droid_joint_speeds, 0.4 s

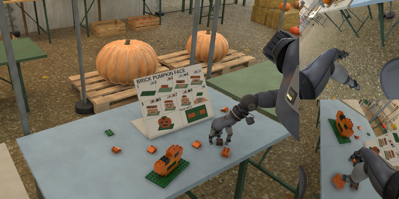R joints -59 10 19 133 22 -40 1, 201 -331 875, 0 0 -100, 99 -14 0, 32, tips 15 14 125, 15 79 126, 6 44 74, -10 40 66, -22 39 60. L joints -60 6 5 136 6 -43 6, 186 249 866, -6 -2 -100, -100 -6 6, 96, tips 15 12 123, 21 -106 124, 4 -106 125, -13 -107 122, -28 -104 102. Torso joints 839. Base. Camera 638 711 1676, -10 -87 -48, -99 11 2

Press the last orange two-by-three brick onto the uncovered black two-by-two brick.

[-0.06, -0.51, 0.03, -0.12, -0.55, 0.19, 0.55, 0.67, 0.000, 0.000, 0.000, 0.000, 0.000, 0.000, 0.000, 0.000, 0.000, 0.000, 0.000, 0.000, 0.000, 0.000, 0.000, 0.00, 0.00, 0.00, 0.00, -0.01, 0.00, 0.00, 0.00, 0.000, 0.000, 0.000, 0.000, 0.000, 0.000, 0.000, 0.000, 0.000, 0.000, 0.000, 0.000, 0.000, 0.000, 0.000, 0.000, 0.000, 0.000, 0.000]
